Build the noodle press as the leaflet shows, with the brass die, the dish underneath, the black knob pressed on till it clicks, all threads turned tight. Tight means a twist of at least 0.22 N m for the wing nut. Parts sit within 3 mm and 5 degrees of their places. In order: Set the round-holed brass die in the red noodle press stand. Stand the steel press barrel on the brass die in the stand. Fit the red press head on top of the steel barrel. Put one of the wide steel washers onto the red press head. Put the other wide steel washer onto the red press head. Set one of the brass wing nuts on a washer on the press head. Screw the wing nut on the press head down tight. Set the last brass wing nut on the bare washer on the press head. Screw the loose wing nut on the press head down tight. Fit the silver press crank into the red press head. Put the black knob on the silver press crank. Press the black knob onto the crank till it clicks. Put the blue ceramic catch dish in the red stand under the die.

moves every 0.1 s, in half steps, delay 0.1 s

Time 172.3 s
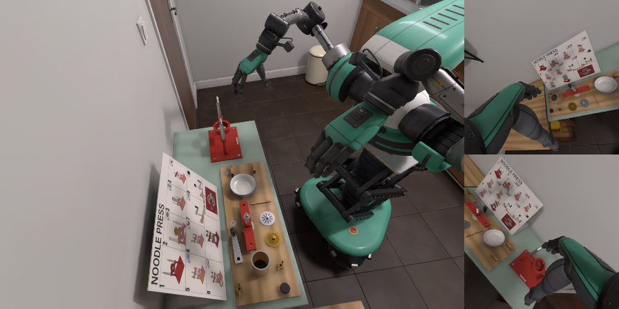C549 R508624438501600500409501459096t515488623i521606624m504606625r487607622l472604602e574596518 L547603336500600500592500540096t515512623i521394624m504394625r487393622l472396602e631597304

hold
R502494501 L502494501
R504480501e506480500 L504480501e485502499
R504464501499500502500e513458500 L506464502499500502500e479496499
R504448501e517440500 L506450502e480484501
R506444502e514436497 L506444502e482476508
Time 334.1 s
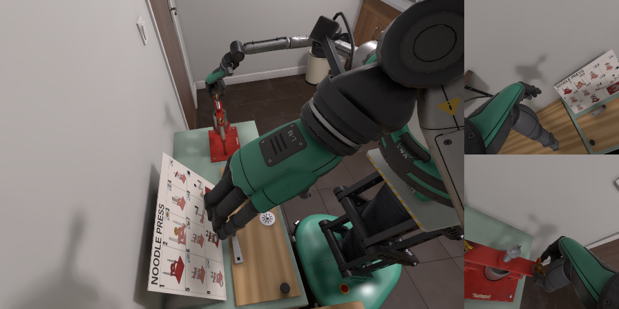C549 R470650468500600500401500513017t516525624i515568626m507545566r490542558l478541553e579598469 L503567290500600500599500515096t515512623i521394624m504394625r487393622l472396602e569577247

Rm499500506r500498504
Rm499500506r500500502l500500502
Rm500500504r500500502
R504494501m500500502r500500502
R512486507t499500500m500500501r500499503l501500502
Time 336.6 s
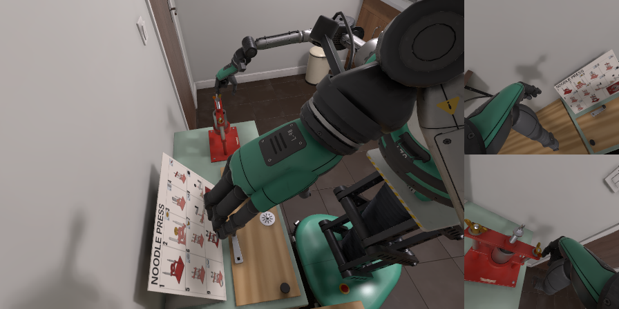C549 R482648469500600500401500514028t515519624i514581626m506544574r490540566l478539560e590594473 L503567290500600500599500515096t515512623i521394624m504394625r487393622l472396602e569577247

R471500454i501492499
R452500474
R446500500i501499500
R456500530
R479500547i500504501
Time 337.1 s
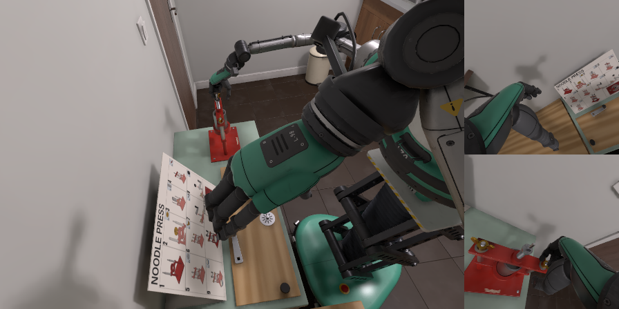C549 R474648463500600500401500514022t515519624i516569624m506544574r490540566l478539560e583597471 L503567290500600500599500515096t515512623i521394624m504394625r487393622l472396602e569577247

R506500554i499506501
R530500544i499506501
R550500524
R555502498i499500500
R544502472
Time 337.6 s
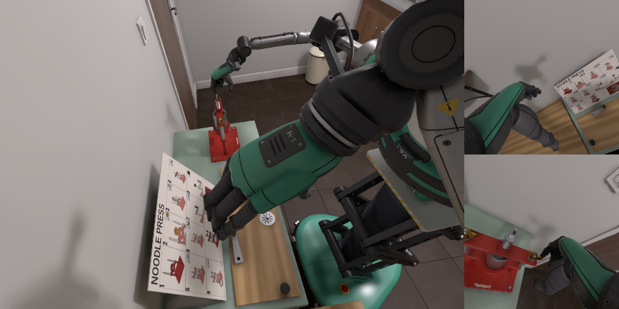C549 R478648472500600500401500514027t515520624i515579626m506544574r490540566l478539560e586596472 L503567290500600500599500515096t515512623i521394624m504394625r487393622l472396602e569577247

R523500453i499495499
R496500445i500494499
R471500454i501494499
R452500474
R447500502
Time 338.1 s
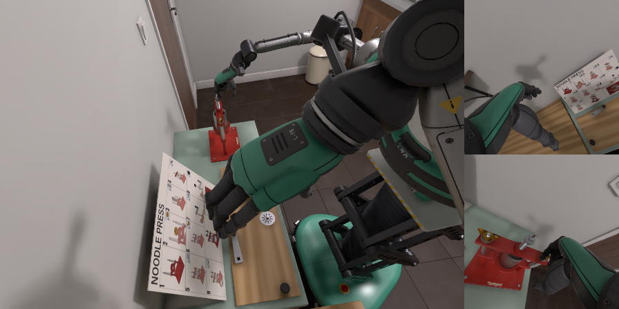C549 R479648462500600500401500514023t515519624i515572624m506544574r490540566l478539560e588595472 L504567290500600500599500515096t515512623i521394624m504394625r487393622l472396602e569577248

R456502530i500502501
R477500547i500504501
R506500552i500505501
R530500544
R550500524i499503501
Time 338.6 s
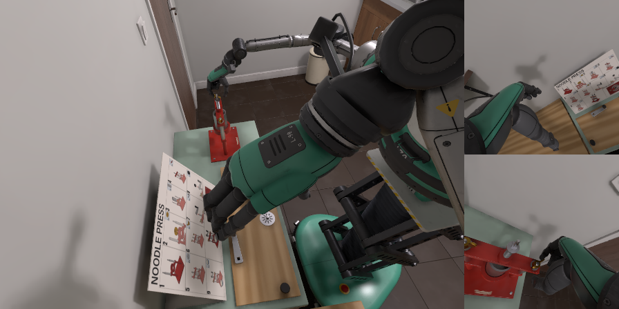C549 R473648470500600500401500514024t515520624i516574625m506544574r490540566l478539560e581598470 L503567290500600500599500515096t515512623i521394624m504394625r487393622l472396602e569577247

R555500498
R546500471
R525500454i500495499
R496500447i501494499
R469500454i501494499
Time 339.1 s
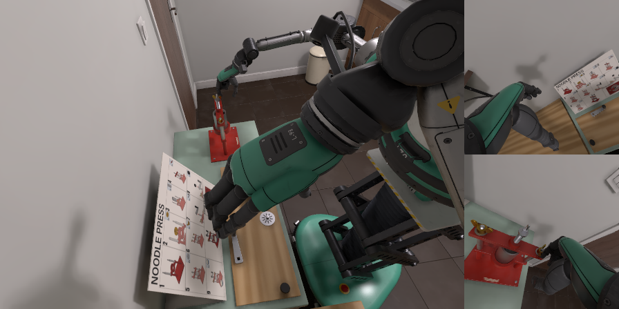C549 R483648467500600500401500514026t515520624i514577626m506544574r490540566l478539560e591594473 L503567290500600500599500515096t515512623i521394624m504394625r487393622l472396602e569577248

R452500474i501496500
R446502500
R456502530i500502500
R477502547i500505500
R506500554i499506501
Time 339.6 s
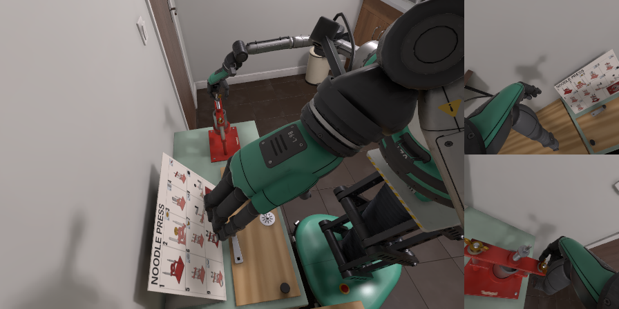C549 R472648466500600500401500514022t515520624i516569625m506544574r490540566l478539560e581598470 L503567290500600500599500515096t515512623i521394624m504394625r487393622l472396602e569577247

R530498544i499506501
R550498524i499504500
R553500498i499501500
R543500476i499498500
R528502464i499494500
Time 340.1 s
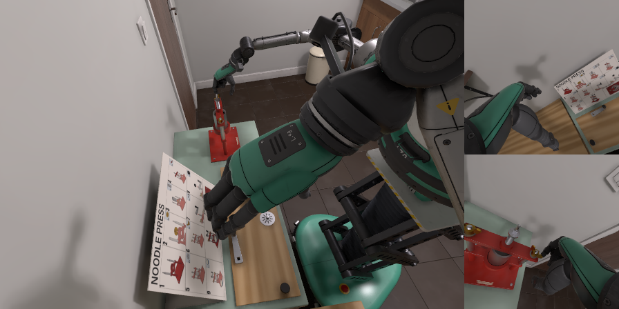C549 R480648471499600500401499514029t515520624i514583626m506544574r490540566l478539560e588595472 L503567290500600500599500515096t515512623i521394624m504394625r487393622l472396602e569577247

R511502464i501489499
R498500469i503487499
R494500470i503485499
R495500472i503485499
R498498476i503485499
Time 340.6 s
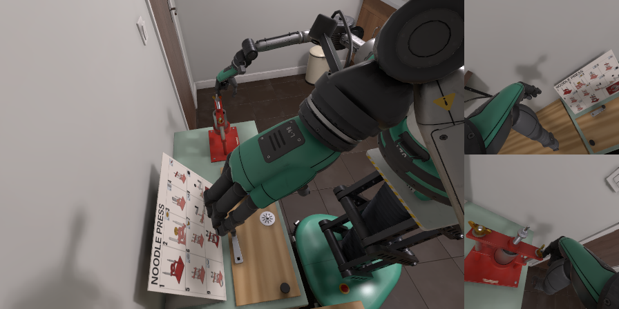C549 R482648468500600501401500516028t515519624i513580625m506544574r490540566l478539560e590594473 L503567291500600499599500515096t515512623i521394624m504394625r487393622l472396602e568577248

R499492482i503485499
R503480489i504485498
R488470495
R448472499i504487498
R424484504500482500500i501498500
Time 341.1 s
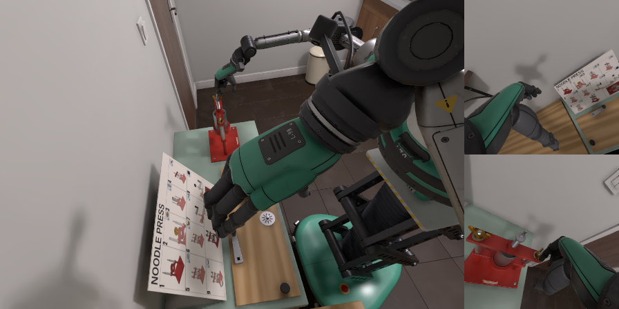C549 R479645467500600500401500515020t515519624i517565624m506544574r490540566l478539560e589594473 L503567290500600500599500515096t515512623i521394624m504394625r487393622l472396602e569577247

R445500504499450498500i498508501
R480502503500418500500i498510502
R499500502501400502500
R502496499499408502500
R501498498499442502500
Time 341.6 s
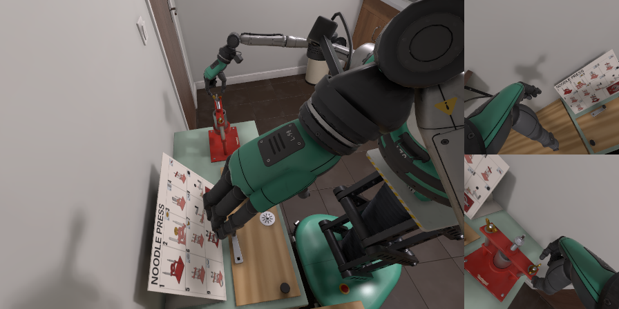C549 R470644468501600500408501460024t515520624i515574626m506544574r490540566l478539560e575601467 L503567290500600500599500515096t515512623i521394624m504394625r487393622l472396602e569577247

hold
R500500500
hold
hold
hold
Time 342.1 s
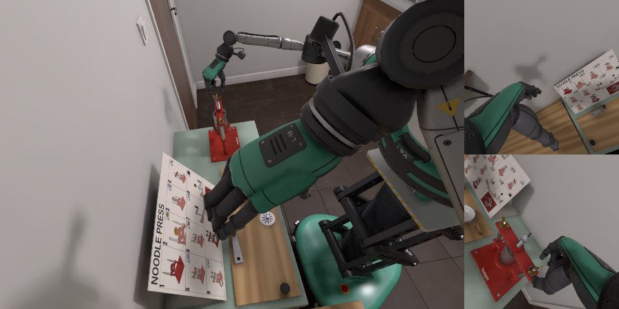C549 R470644468500600500416500445024t515520624i515574626m506544574r490540566l478539560e570602464 L503567290500600500599500515096t515512623i521394624m504394625r487393622l472396602e569577247

hold
R500498500
R501498502
hold
hold
hold
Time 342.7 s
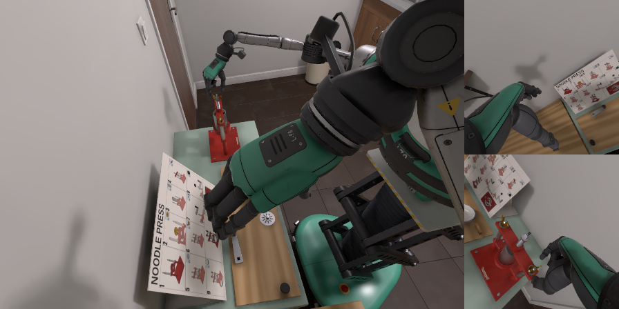C549 R471644469500600500416500445024t515520624i515574626m506544574r490540566l478539560e570602465 L503567290500600500599500515096t515512623i521394624m504394625r487393622l472396602e569577247

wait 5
R500502500500502500500t500505500i499494500
R500506500500506500500
R500512500500510500500t500505500i500494499
R500516500500510500500t500504500i500495499
R500518500500508500500t500503500i500497500
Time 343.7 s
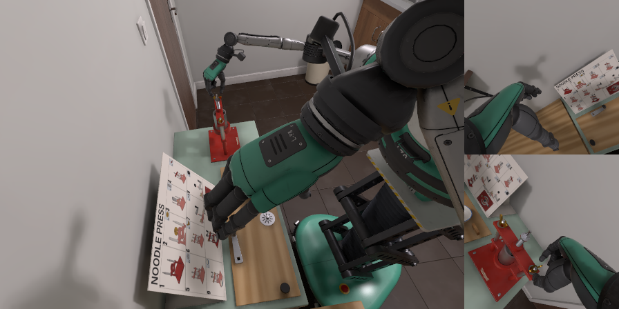C549 R470646468500600500414500449016t515525624i515567625m506544574r490540566l478539560e570603465 L503567290500600500599500515096t515512623i521394624m504394625r487393622l472396602e569577247

R500516500500506500500t500499500i500501500
R500512500t501504499i501496499m500500499r500500499l501500499
R500508500500504500500t500501500i500499500m500500501r500500499l501500500
R500504500500514500500t500502500i500499500m500500501
R500500500500526500500t500505499i500495499m500500498r500500498l500501498
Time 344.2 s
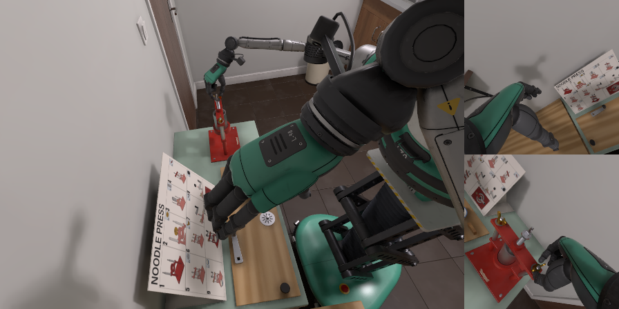C549 R470649468500600500411500453011t515528624i516565625m506544574r490540566l479539559e572603466 L503567290500600500599500515096t515512623i521394624m504394625r487393622l472396602e569577247

R500498500500534500500t501506499m500500497r500500497l500500497
R502498499500536500500t500499501i499501501m500500501r500500501l500500501
R499498498500536500500t501500500i500501500m500500502r500500502l500500502
R500500500500536500500t501503500i500498500m500500499r500501499l500500499
R500500500500536500500m500500497r500500497
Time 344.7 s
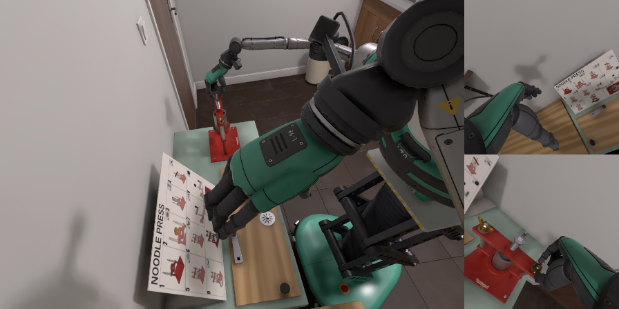C549 R470649468500600500402500481009t513529624i516562625m506543574r490540565l479539559e577601468 L503567290500600500599500515096t515512623i521394624m504394625r487393622l472396602e569577247

R500500500501536502500m500500497r500500497
R501500502502536501500t504503500i500499500m500500497r500501498l500501498
R501500502500536500500t505502500l500501499
R501500502500536500500i499500500m500500499
R499500502500536500500t505501500i499501500m500500501r500500501l501500501
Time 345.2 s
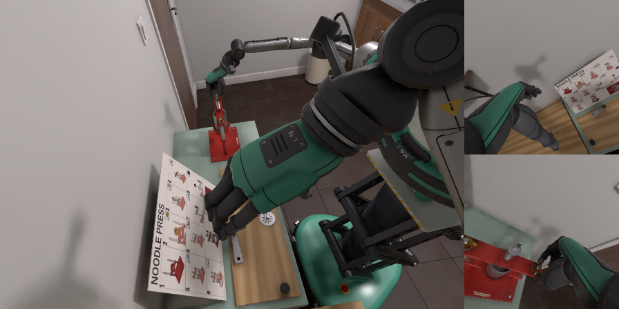C549 R470649468500600500401500511009t510529624i516562625m506544569r490541561l478540556e579600469 L503567290500600500599500515096t515512623i521394624m504394625r487393622l472396602e569577247

R501500502500528500500m500500502r500499502
R501500502500518500500m500500502l500499502
R501500502500514500500t505501500m500500502
R501500502502514499500r500500501
R501500502500514500500
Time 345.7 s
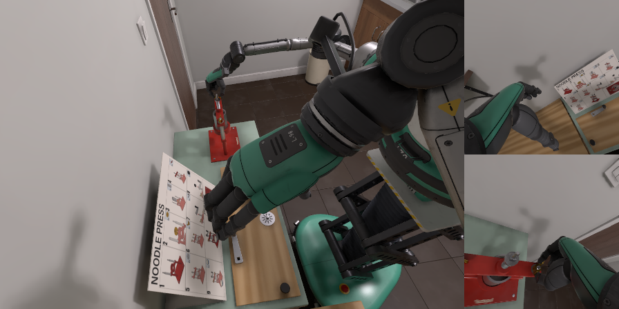C549 R470649468500600500405500530009t510529624i517562625m506543572r490540563l478539558e579600469 L503567290500600500599500515096t515512623i521394624m504394625r487393622l472396602e569577247

R501500502500512500500
R501500504500512500500m500500501
R501500504500512500500l501500501
R501500502500514500500r500500501e496494499
R501500502500514500500
